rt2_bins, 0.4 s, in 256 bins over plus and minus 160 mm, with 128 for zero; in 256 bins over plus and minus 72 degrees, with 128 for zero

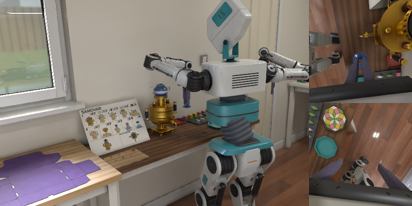R 221 -360 299, 0 0 -100, -85 -53 0, 128. L 413 102 232, 0 0 -100, 96 27 0, 14. Base. Camera -1276 957 730, 91 -33 -25, -35 -93 -4

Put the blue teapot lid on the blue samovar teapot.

0 128 128 128 128 128 128 0 157 156 193 128 128 128 255 128 128 128
